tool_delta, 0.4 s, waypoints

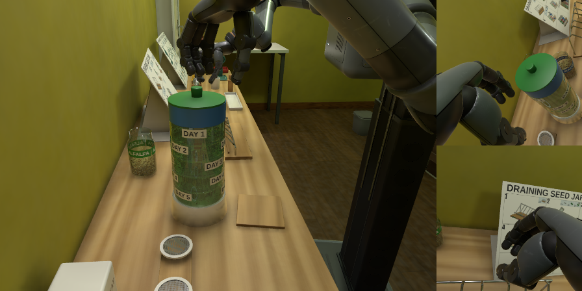R -40 245 1036, -21 91 -36, -94 -9 32, 23, tips 16 27 123, 25 66 125, 6 66 125, -14 67 121. L 4 107 505, -6 100 0, 74 5 -68, 50, tips 17 -13 123, 27 -80 125, 6 -80 125, -16 -80 121. Base. Camera 1273, 0 43 90, 100 -1 0

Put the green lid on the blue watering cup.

done
